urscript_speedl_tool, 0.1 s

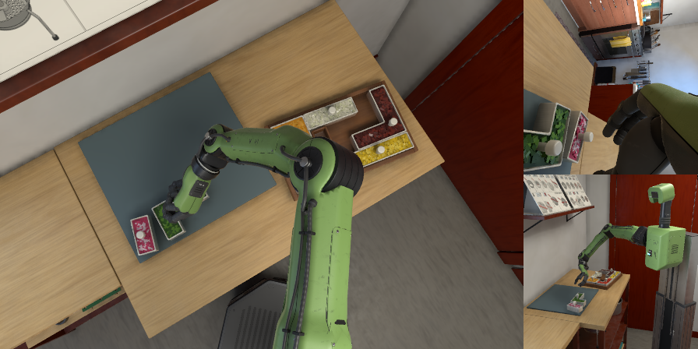R -214 929 109, -73 69 1, -7 -6 -100, 40, tips 15 19 125, 23 75 126, 6 74 126, -10 40 66. Base. Camera 1079, 0 98 18, 100 0 0

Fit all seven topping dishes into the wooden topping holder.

speedl(in_tool([0.104, -0.002, 0.083, 0.00, 0.00, 0.00]), a=5)
rq_move(148)
set_thumb([0.000, 0.000, 0.000])
set_index([0.000, 0.000, 0.000])
set_middle([0.000, 0.000, 0.000])
set_ring([0.000, 0.000, 0.000])
set_base([0.000, 0.000, 0.00])
